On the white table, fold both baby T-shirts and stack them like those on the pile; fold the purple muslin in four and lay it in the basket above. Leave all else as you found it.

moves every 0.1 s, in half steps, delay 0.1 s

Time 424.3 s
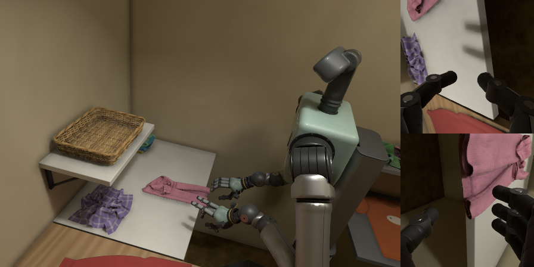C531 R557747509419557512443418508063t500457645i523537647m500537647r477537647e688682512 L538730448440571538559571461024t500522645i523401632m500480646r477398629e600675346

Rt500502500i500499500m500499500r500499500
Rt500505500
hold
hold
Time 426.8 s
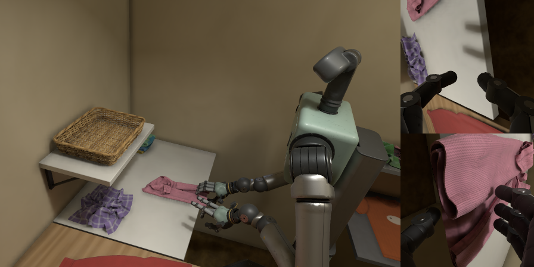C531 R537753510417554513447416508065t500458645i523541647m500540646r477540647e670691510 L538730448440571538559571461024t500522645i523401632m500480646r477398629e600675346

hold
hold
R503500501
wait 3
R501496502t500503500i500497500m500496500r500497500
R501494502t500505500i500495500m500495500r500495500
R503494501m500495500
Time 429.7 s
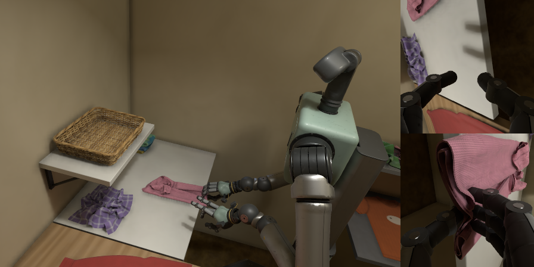C531 R541751509417554513447416508004t500489646i523508647m500510647r477511647e674690510 L538730448440571538559571461024t500522645i523401632m500480646r477398629e600675346

R503502501t500506500i500492499m500495500r500494500
Rt500502499i500496498m500494499r500493499
R501504502501502497500m500493499r500493499
R501504502i500496498m500492499r500493499
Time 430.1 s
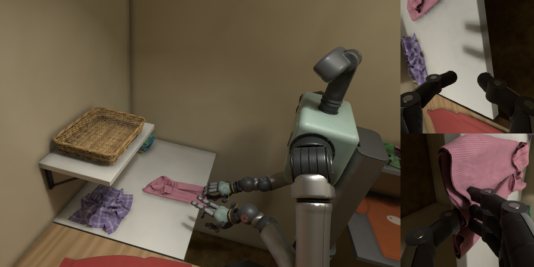C531 R541751509417554513447416508000t500490647i523507649m500509648r477507648e674690510 L539730448440571538559571462024t500522645i523401632m500480646r477398629e600674346

Rt500508497i500494498m500496498r500496498
Rt500511496i500493497m500495497r500495497
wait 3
Ri500494498
R501502502
R501490502
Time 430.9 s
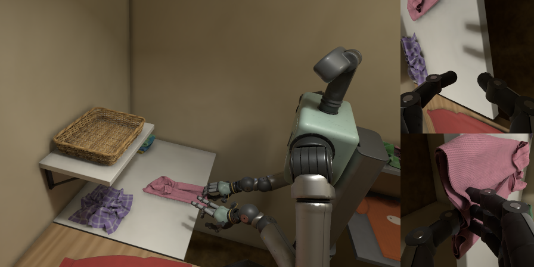C531 R541751509417554513446416509000t500491646i523506647m500509648r477506647e674690509 L539730448440571538559571462024t500522645i523401632m500480646r477398629e600675346

R501478502
R494470501498500497500i500495498
R486466504497500490500t500509496r500498499
R482468506497500488500t500510495i500497499m500492497
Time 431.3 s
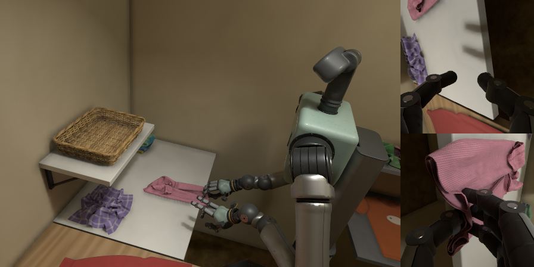C531 R541747509418556513445417509000t500492646i523501646m500510648r477502646e674689509 L538730448440571538559571461024t500522645i523401632m500480646r477398629e600675346

R482468506497500488500r500498499
R481468504497500488500t500511495m500491497
R480468505497500488500t500511494i500498499m500490496r500498499
R475468505497500488500t500512494
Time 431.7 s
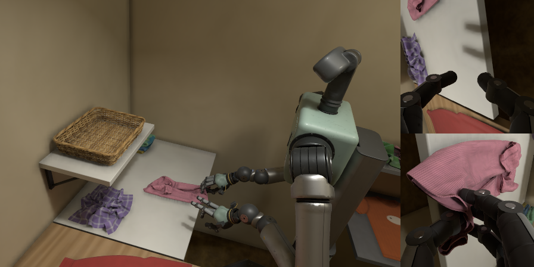C531 R537741510423563512438423511000t500493645i523499645m500510648r477501645e670691508 L538730448440571538559571461024t500522645i523401632m500480646r477398629e600675346

R472466507497500488500t500513494i500498499m500489496r500498500
R470464508495500487500t500513494i500498499r500498500
R470464508496500486500t500513493i500498499m500488495r500498499
R470464508496500486500t500514493i500498499m500487495r500498499
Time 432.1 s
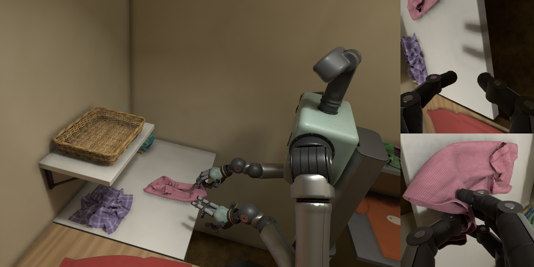C531 R531734512430571510430429512000t500495645i523498644m500511648r477499645e661694507 L538730448440571538559571461024t500522645i523401632m500480646r477398629e600675346

R470466508497500488500i500498499m500486495
R468468509497500488500t500515492i500498499r500498499
R469472506496500486500i500498499m500485494
R467474507496500486500t500515492i500498499m500484494
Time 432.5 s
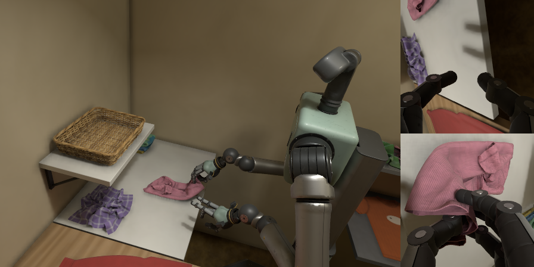C531 R524727513437577508424437514000t500496644i523496644m500512649r477497644e649696508 L538730448440571538559571461024t500522645i523401632m500480646r477398629e600675346

R467476507496500486500
R468476509496500486500
R468474509496500486500
R466480508496500489500
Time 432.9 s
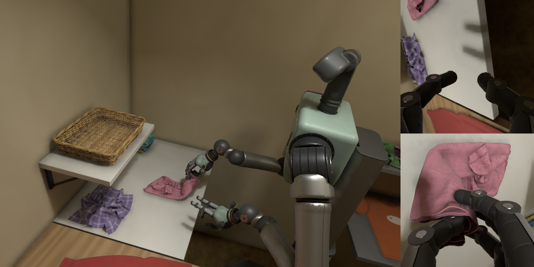C531 R517722514446584506417446515000t500497644i523495643m500513649r477496643e633696514 L538730448440571538559571461024t500522645i523401632m500480646r477398629e600675346

R466488508497500490500
R467490507497500490500
R466488508498500489500
R466488508498500489500
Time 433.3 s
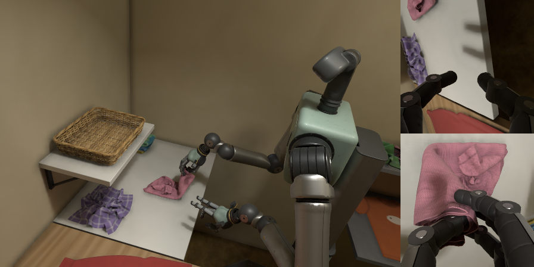C531 R509719516453588504413453517000t500497644i523495643m500513649r477496643e620695516 L538730448440571538559571461024t500522645i523401632m500480646r477398629e600674346

R468490509497500490500
R480494505
hold
hold
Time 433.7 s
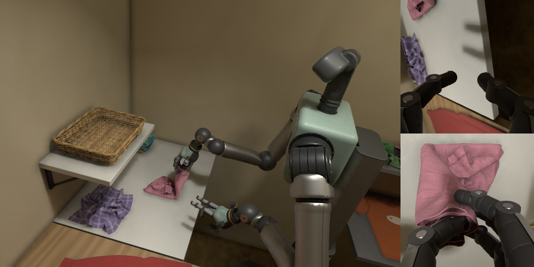C531 R502717517459591502410459517000t500497644i523495643m500513649r477496643e610692516 L538730448440571538559571461024t500522645i523401632m500480646r477398629e600674346

R505498501
hold
hold
hold
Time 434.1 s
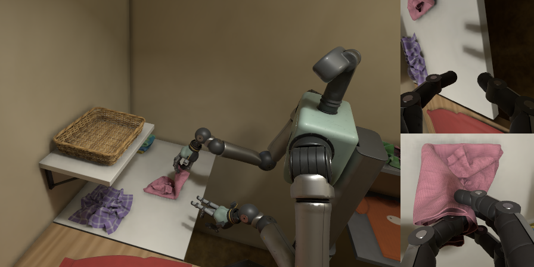C531 R503717517459591502410459517000t500497644i523495643m500513649r477496643e610692516 L538730448440571538559571461024t500522645i523401632m500480646r477398629e600674346

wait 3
Ri500504500r500505501
hold
Ri500505501r500505501
Ri500506501r500506501
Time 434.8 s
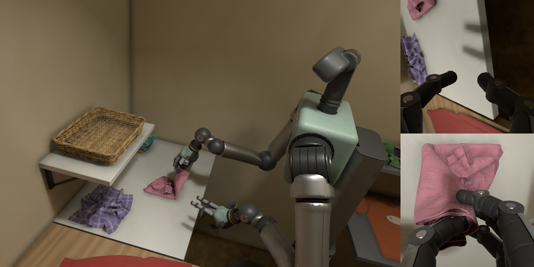C531 R503717517459591502410459517000t500497644i523498643m500513649r477500644e610692516 L538730448440571538559571461024t500522645i523401632m500480646r477398629e600674346

Ri500507502r500506502
Ri500507502r500507502
Ri500507502r500507502
Ri500507502r500506501
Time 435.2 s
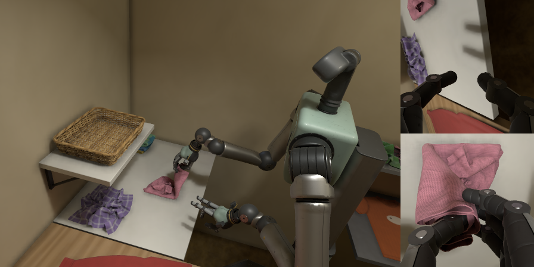C531 R503717517459591502410459517000t500497644i523505645m500513649r477507646e610692516 L538730448440571538559571461024t500522645i523401632m500480646r477398629e600674346

Ri500507502r500505501
hold
hold
hold
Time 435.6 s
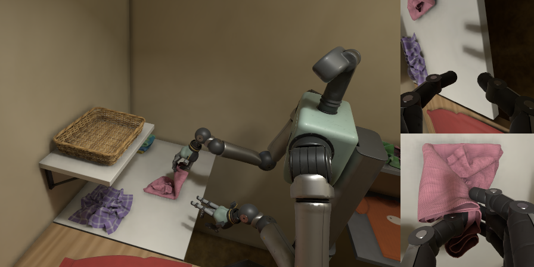C531 R503717517459591502410459517000t500497644i523512647m500513649r477512647e610692516 L538730448440571538559571461024t500522645i523401632m500480646r477398629e600674346

Ri500501500r500501500
hold
Re506502503
hold
Re509502499
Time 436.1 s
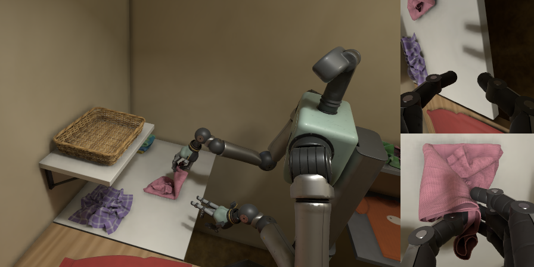C531 R503717517459591503410459517000t500497644i523513647m500513649r477513647e611692516 L538730448440571538559571462024t500522645i523401632m500480646r477398629e600675346

hold
hold
R488502503499500498500
R475506505500500496500
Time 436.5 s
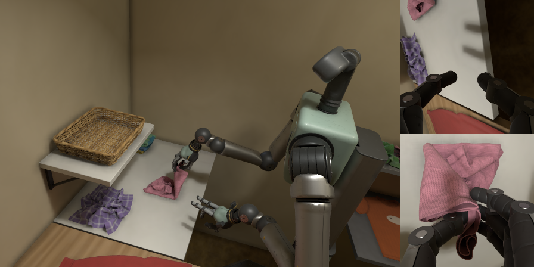C531 R502717517459591503410459517000t500497644i523513647m500513649r477513647e612692516 L538730448440571538559571461024t500522645i523401632m500480646r477398629e600674346

R469508506499500494500
R470508508499500494500
R470506508499500494500e465486504
R472506507500502496500e466486506
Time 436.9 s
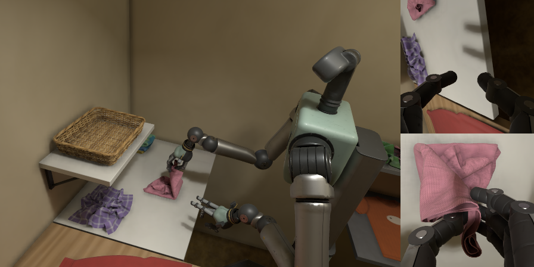C531 R495719519464593502408464518000t500497644i523513647m500513649r477513647e605689515 L538730448440571538559571461024t500522645i523401632m500480646r477398629e600674346

R477512509498502497500e470486504
R478514506498500497500e474486499
R480516505
R481516504499500498500
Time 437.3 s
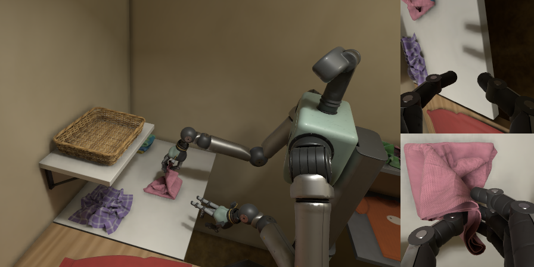C531 R490722520467594502407467518000t500497644i523513647m500513649r477513647e599686516 L538730448440571538559571461024t500522645i523401632m500480646r477398629e600675346

R482516506499500498500
R481514507498500497500
R481516507500500496500
R480516505
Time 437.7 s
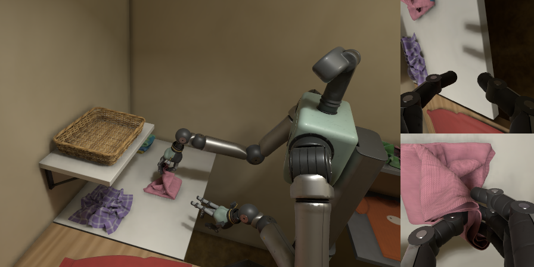C531 R485726521469595501407470519000t500497644i523513647m500513649r477513647e594684515 L538730448440571538559571461024t500522645i523401632m500480646r477398629e600675346

R481520504499500498500
R484524505
R482526506499500498500
R484524505
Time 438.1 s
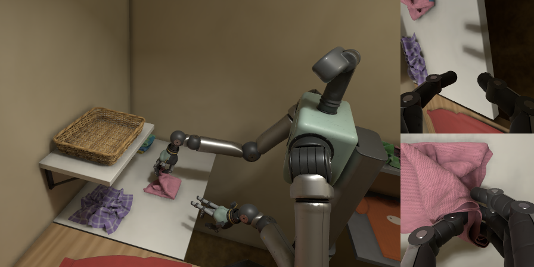C531 R480731522471596500406472519000t500497644i523513647m500513649r477513647e589680516 L538730448440571538559571462024t500522645i523401632m500480646r477398629e600675346

R490514503
hold
hold
hold
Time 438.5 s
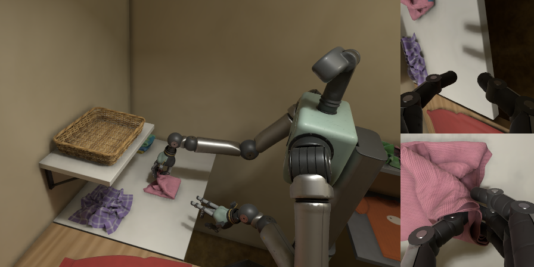C531 R478734522472596500406472519000t500497644i523513647m500513649r477513647e586678516 L538730448440571538559571462024t500522645i523401632m500480646r477398629e600675346

hold
hold
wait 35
R500498500500508500500
R500500500500518500500
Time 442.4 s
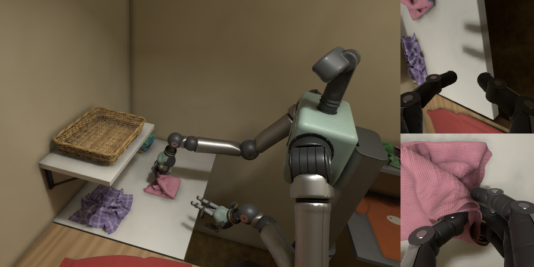C531 R478734522471596500406472519000t500497644i523513647m500513649r477513647e586678516 L538730448440571538559571462024t500522645i523401632m500480646r477398629e600675346

R499502498500522500500
R499502498500522500500
R497500499500520500500
R497500499500520500500
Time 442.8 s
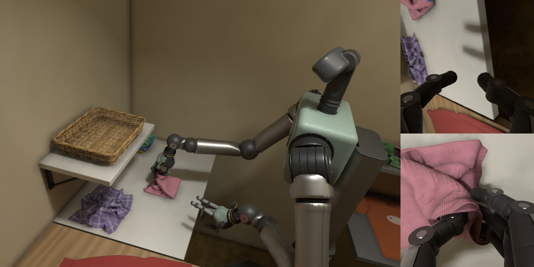C531 R478735522472596504409472532000t500498644i523513647m500513649r477513647e585677516 L538730448440571538559571461024t500522645i523401632m500480646r477398629e600675346

R499502498500520500500
R499502498501522502500
R499502498501520502500
R499502498500518500500
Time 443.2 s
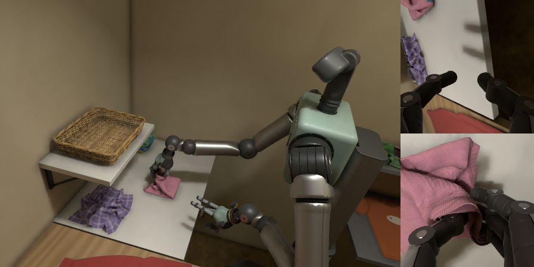C531 R477735521473596509416472546000t500498644i523513647m500513649r477513647e583676515 L538730448440571538559571461024t500522645i523401632m500480646r477398629e600675346

R499502498500518500500
R499502498500518500500
R500502500500518500500
R498502501500520500500
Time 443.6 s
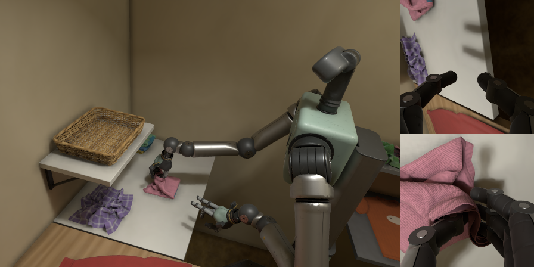C531 R476736521474596512423472557000t500498644i523513647m500513649r477513647e581674514 L538730448440571538559571462024t500522645i523401632m500480646r477398629e600675346

R499502498503518501500
R499502498503516501500
R500500500500512500500
hold
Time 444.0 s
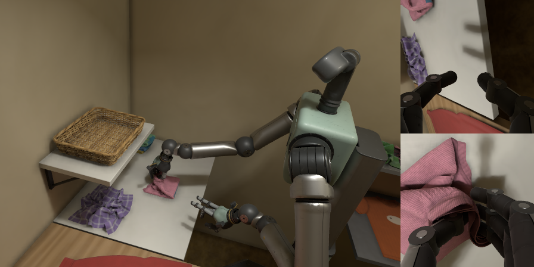C531 R475737521476596516431472567000t500498644i523513647m500513649r477513647e579672513 L538730448440571538559571462024t500522645i523401632m500480646r477398629e600675346

hold
hold
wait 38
Rt500492501i500504499m500504499r500504499
Ri500510502m500506500r500510502
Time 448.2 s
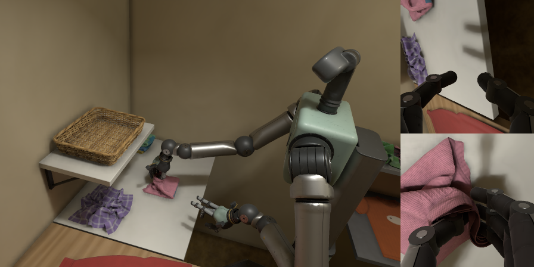C531 R475737521477596516432472568000t500498644i523513647m500514649r477513647e578671513 L538730448440571538559571462024t500522645i523401632m500480646r477398629e600675346

Rm500510502
Rt500496501i500510502m500510502r500510502
Ri500510502m500511502r500510502
Ri500510501m500509501r500510501
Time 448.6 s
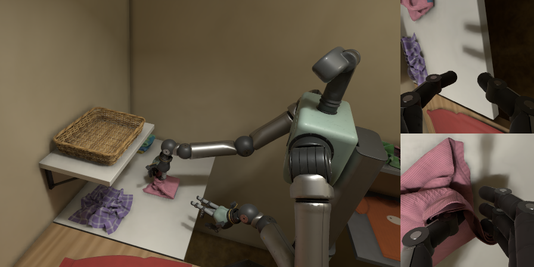C531 R475737521477596516432472568015t500491645i523524649m500523651r477524649e578671513 L538730448440571538559571462024t500522645i523401632m500480646r477398629e600675346

Ri500511501m500509500r500511501
Ri500511501m500508500r500511501
Ri500511501m500508500r500511501
Ri500511500m500508500r500511500
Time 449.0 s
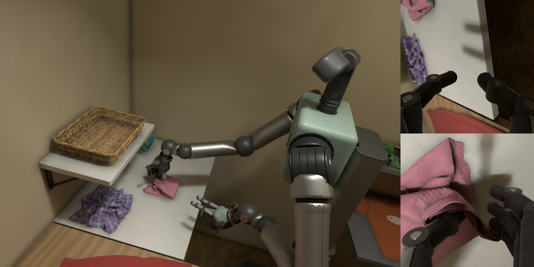C531 R475737521477596516432472568025t500491645i523537650m500534651r477537650e578671513 L538730448440571538559571462024t500522645i523401632m500480646r477398629e600675346

Ri500509499m500508499r500509499
Ri500508499m500508499r500508499
Ri500508499m500508499r500508499
Ri500508499m500508499r500508499
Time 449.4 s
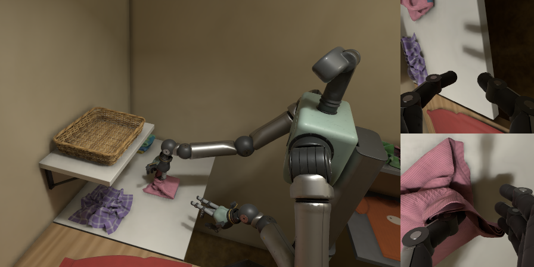C531 R475737521477596516432472568035t500490645i523547650m500543650r477548650e578671513 L538730448440571538559571462024t500522645i523401632m500480646r477398629e600675346

Ri500508498m500508499r500508498
R497502499i500507498m500507498r500507498
R492504498i500507498m500507498r500507498
R490504499m500507498
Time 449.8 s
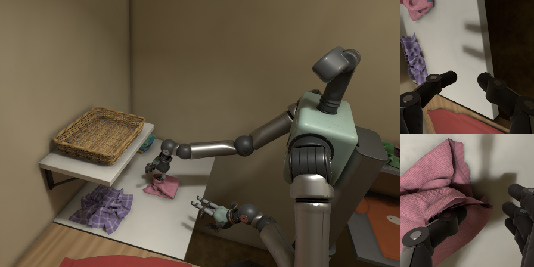C531 R474738520477596516433472568043t500490645i523556648m500552649r477556648e577671512 L538730448440571538559571461024t500522645i523401632m500480646r477398629e600675346

Rm500508498
R500498500i500502499
hold
hold
